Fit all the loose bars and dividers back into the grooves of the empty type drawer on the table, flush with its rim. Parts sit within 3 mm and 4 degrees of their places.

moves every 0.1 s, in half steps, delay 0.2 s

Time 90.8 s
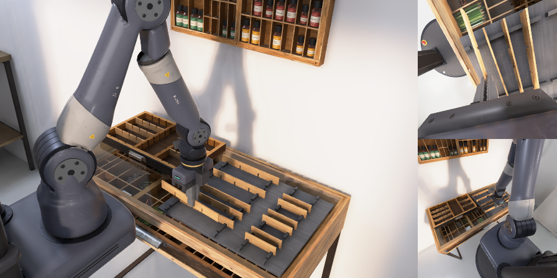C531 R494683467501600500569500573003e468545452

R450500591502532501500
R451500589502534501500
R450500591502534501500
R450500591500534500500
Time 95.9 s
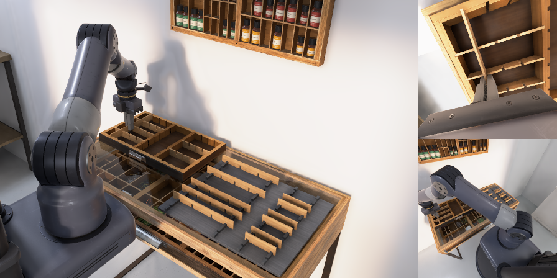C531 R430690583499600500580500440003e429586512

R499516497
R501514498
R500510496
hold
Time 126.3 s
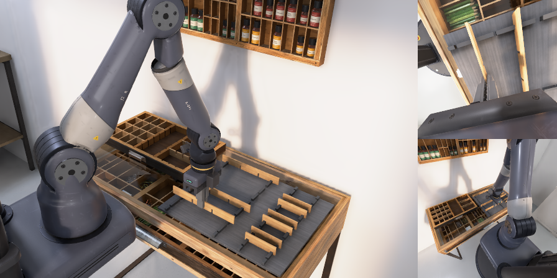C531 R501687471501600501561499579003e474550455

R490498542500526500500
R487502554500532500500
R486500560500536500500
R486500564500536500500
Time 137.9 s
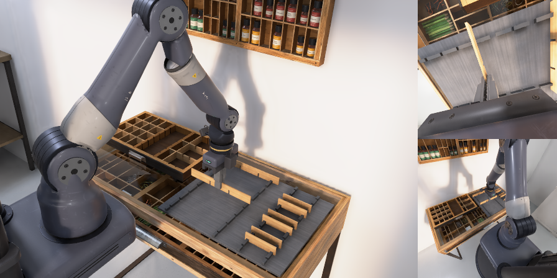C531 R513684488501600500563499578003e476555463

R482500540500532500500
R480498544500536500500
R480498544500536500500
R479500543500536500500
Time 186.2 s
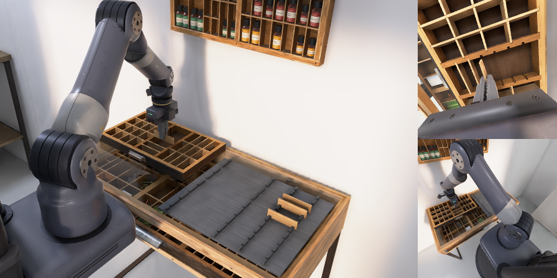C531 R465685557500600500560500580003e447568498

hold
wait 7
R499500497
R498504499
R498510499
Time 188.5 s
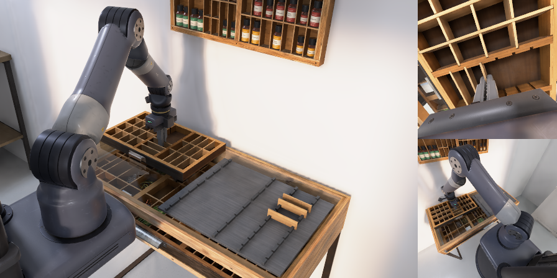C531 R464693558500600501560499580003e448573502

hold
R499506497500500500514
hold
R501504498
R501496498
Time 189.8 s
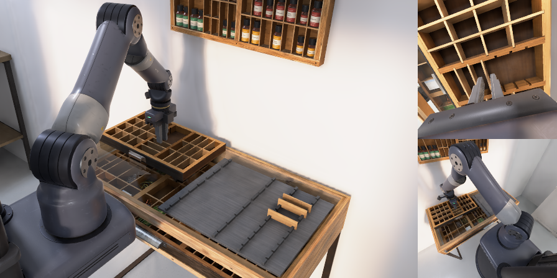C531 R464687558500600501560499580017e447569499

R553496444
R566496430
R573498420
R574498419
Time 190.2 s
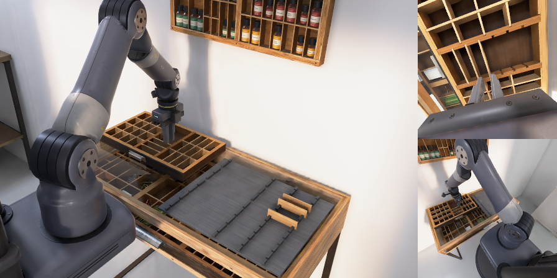C531 R472684550500600501560499580017e451564494

R573498420
R574498423
R576500420
R573498420
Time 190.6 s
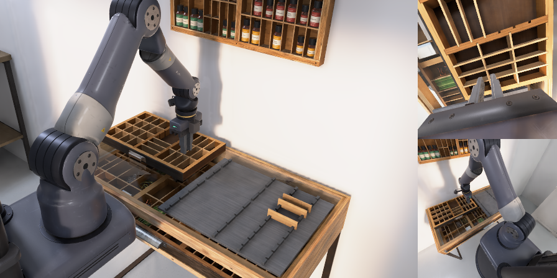C531 R488683532500600501560499580017e460560485

R573498420
R573498420
R572500422
R574500419
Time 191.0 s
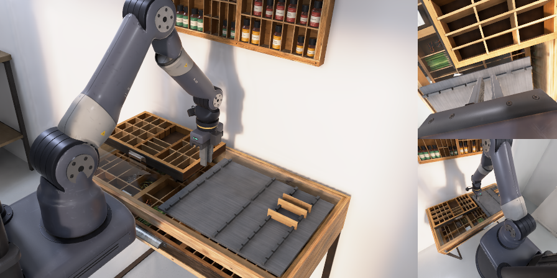C531 R505683515500600501560499580017e470558476

R573498420
R574498423
R574500423
R572500422
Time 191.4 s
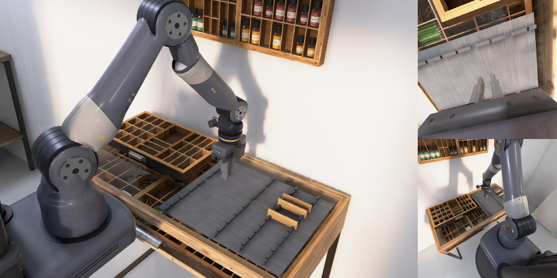C531 R522683497500600501560499580017e479559466

R572498422
R572498422
R568500427499500497500
R559502436
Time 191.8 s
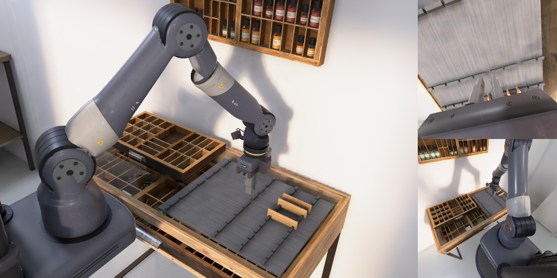C531 R538683480500600501560499580017e488562457

R548504448
R538504459
R528504471
R516502481
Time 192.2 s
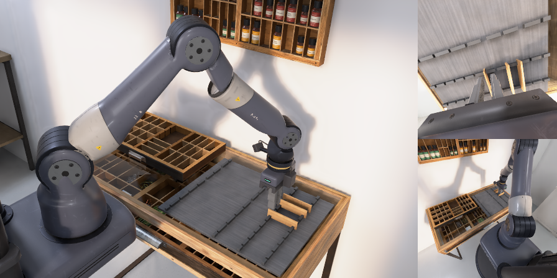C531 R552684466501600501560499580017e494566449

R507502490
R502500496
hold
hold
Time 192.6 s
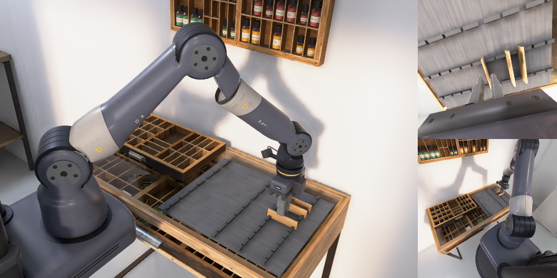C531 R557685461501600501560499580017e497568446

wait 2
R498508499
R500528500
R500536500
R500528500
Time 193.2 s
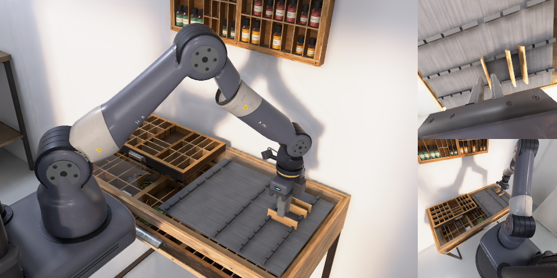C531 R557686461501600501560499580017e497568446

R498514499500500500483
R498508499
hold
hold
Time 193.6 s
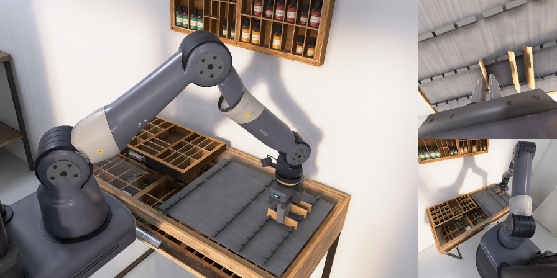C531 R557692461501600501560499580007e500572447

hold
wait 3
R498488499
R498470499
R494458504
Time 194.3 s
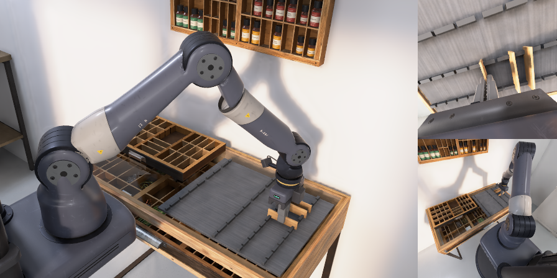C531 R557692461501600501560499580003e500573447

R487456513
R476464526
R463482542
R448496559
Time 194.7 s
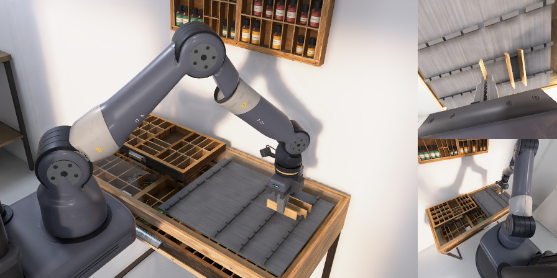C531 R555684463501600501560499580003e496568447

R436500571
R429498579
R428498582
R428500582
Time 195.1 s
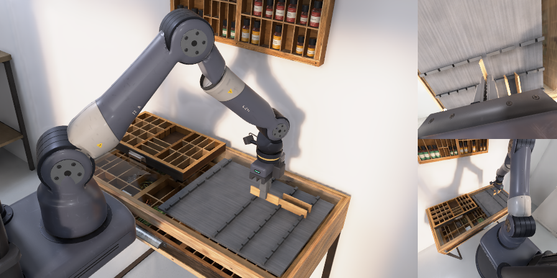C531 R543683477501600500560499580003e490563454

R428500582
R428498582
R429498579
R428498580
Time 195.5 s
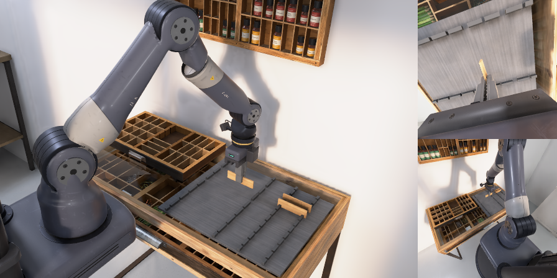C531 R527683496501600500560499580003e482560464

R428500582
R428500582
R428498582
R430498581
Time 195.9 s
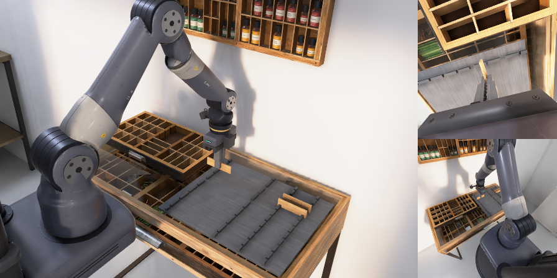C531 R511683514501600500560499580003e474560474

R430500581
R428500580
R429498579
R430498581
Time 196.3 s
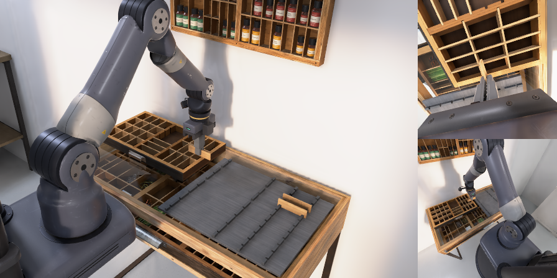C531 R496683532501600500560499580003e465561484

R428500582
R433500576
R442502567
R453506553
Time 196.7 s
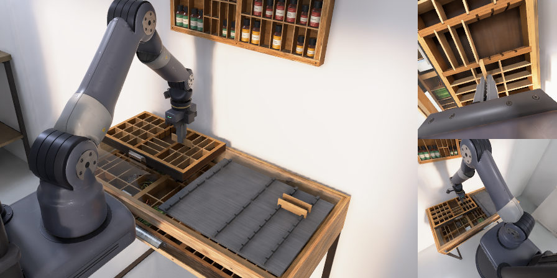C531 R480683551501600500560499580003e456566493

R463508542
R474506530
R482504518
R492504507
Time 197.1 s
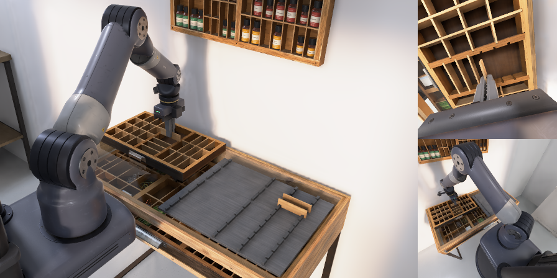C531 R470684562500600500560499580003e450571500

hold
hold
hold
hold
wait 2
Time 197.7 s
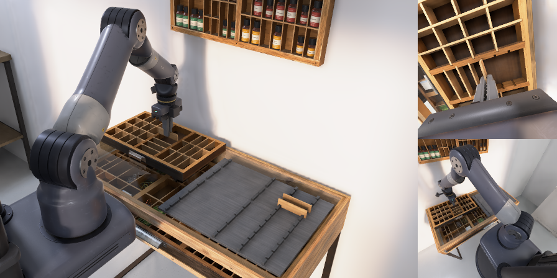C531 R468685564500600501560499580003e449573502

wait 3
R498498499
R498502499
R499508497
R501512498
R501508498
R499504497
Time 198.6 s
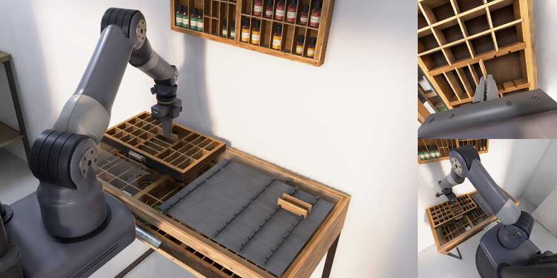C531 R468687564500600501560499580003e449573502

hold
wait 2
R499508497
R499516497
R501522498
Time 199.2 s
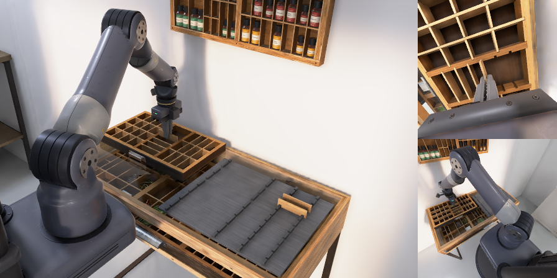C531 R468687564500600501560499580003e449574502

R499524497
R499522497
R499518497
R499512497
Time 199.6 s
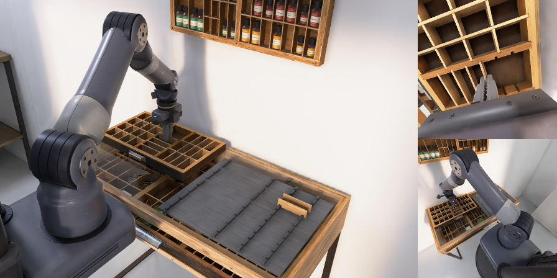C531 R468691564500600501560499580003e449576504

hold
hold
R499508497499500502514
R499506497
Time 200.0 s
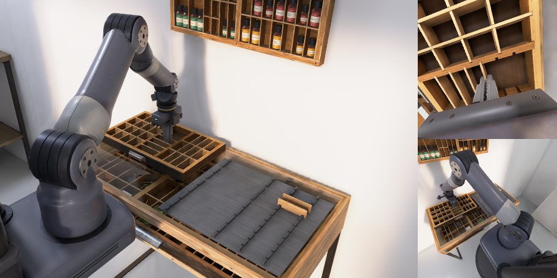C531 R468693564501600501560499580003e450577504

hold
R501494498
R501494498
R501494498
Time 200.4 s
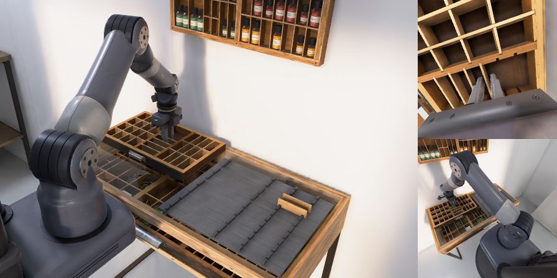C531 R468694564500600500560500580017e450578505

R501482498
R501460498
R505450494
R512458486
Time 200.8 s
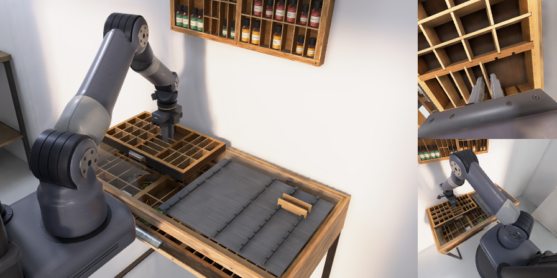C531 R468691564500600500560500580017e450577504

R524474474
R539486462
R556494445
R569498434
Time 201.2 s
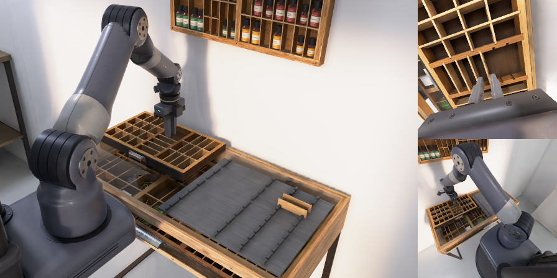C531 R472683560500600500560500580017e450571500

R575498426
R578498425
R581498424
R577498427
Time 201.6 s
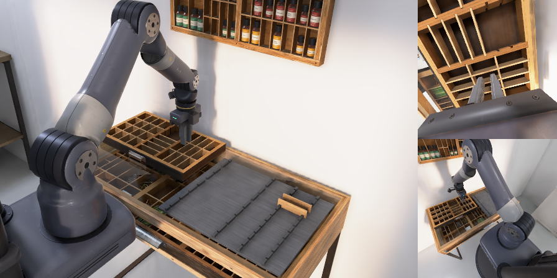C531 R488683546500600501560500580017e458567493

R578498425
R579498423
R577498427
R578498425
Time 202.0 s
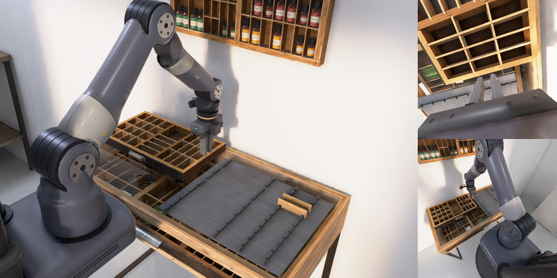C531 R505683530500600501560500580017e468564484

R575498426
R578500425
R577500427
R578498425
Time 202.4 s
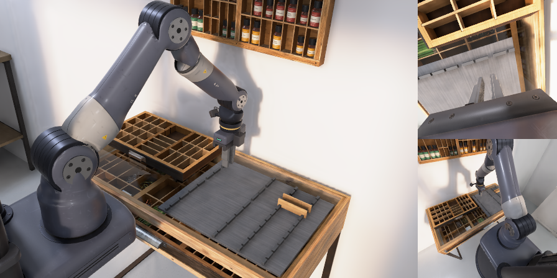C531 R523683513500600501560500580017e477564475

R575498426
R577500427
R577500427501500498500
R577498427
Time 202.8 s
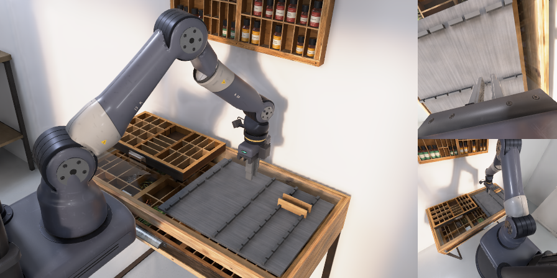C531 R540683497500600501560500580017e487566466

R570500432
R562502439
R553504448
R540504460
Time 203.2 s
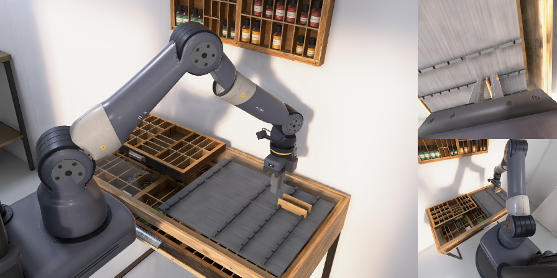C531 R556683482500600501560499580017e495570458

R527502473
R517502484
R510502489
hold
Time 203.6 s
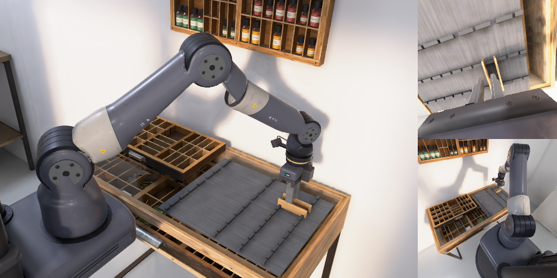C531 R565684474500600501560499580017e500575453

hold
hold
hold
hold
R497510501
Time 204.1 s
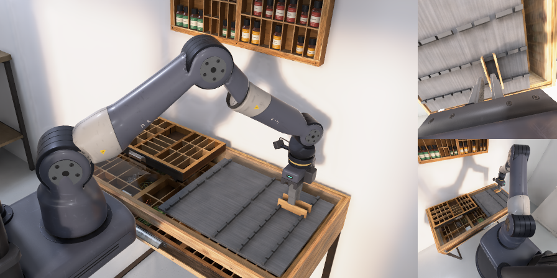C531 R566685473501600501560499580017e501576452

R497528501
R497536501
R498528499
R498516499498500499483
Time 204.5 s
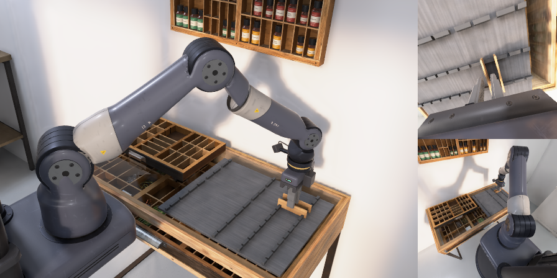C531 R566689473500600501560499580017e502577453

R498508499
hold
hold
hold
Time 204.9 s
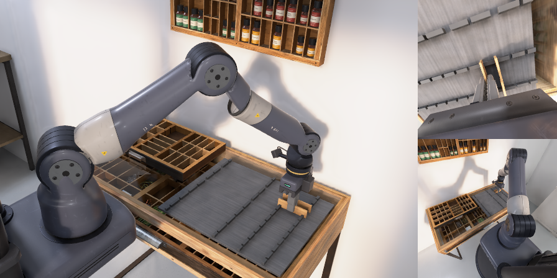C531 R566692473501600500560500580004e503580453

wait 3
R498488499
R498470499
R494458504
R486454511
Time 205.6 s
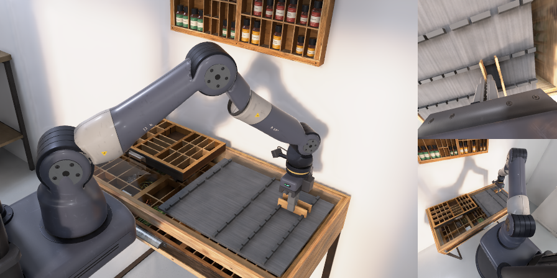C531 R566691473501600500560500580003e503580453

R474464525
R460482540
R445496555
R435500568
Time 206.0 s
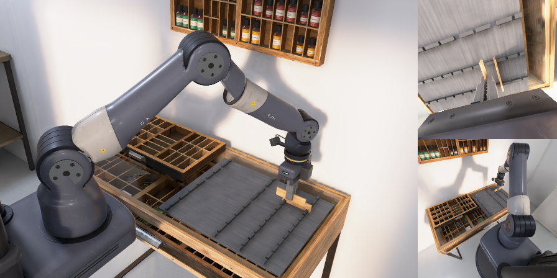C531 R563683476501600500560499580003e499573454

R427500575
R424498576
R421498577502500501500
R426498577
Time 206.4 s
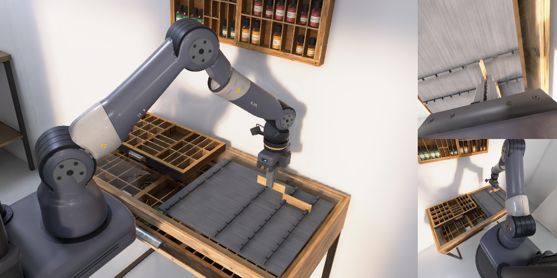C531 R549683490501600500560500580003e492569462

R427498575
R423498578
R426498577
R423500578
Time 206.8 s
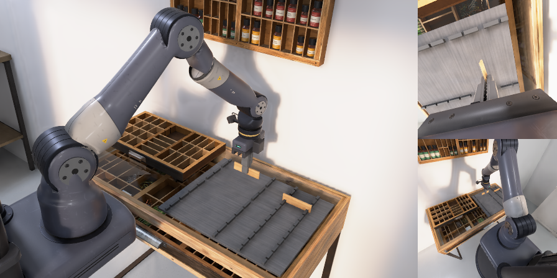C531 R532683508501600500560499580003e483566471

R425500574
R425498574
R425498579
R426498577
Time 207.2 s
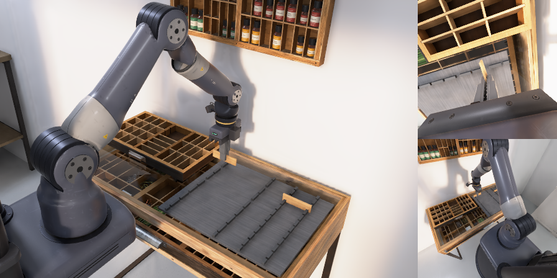C531 R516683525501600500560499580003e474565481

R426498577
R424500576
R423500578
R426498577
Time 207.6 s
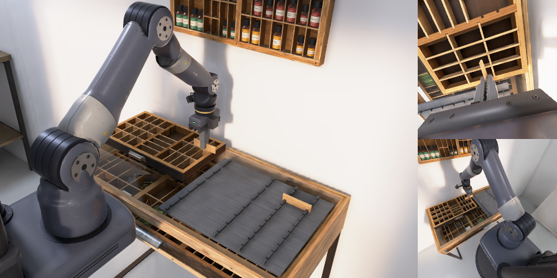C531 R499683542501600500560499580003e465567490

R430500572
R437502563
R451504549
R461506538
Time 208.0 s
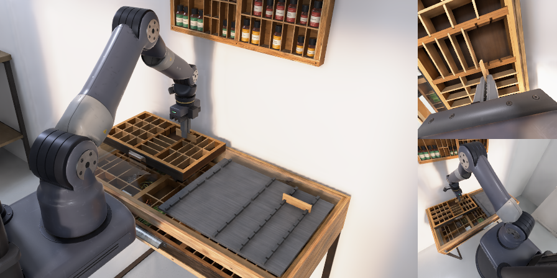C531 R483683560500600500560500580003e456572498

R473506527
R483504516
R490502506
hold
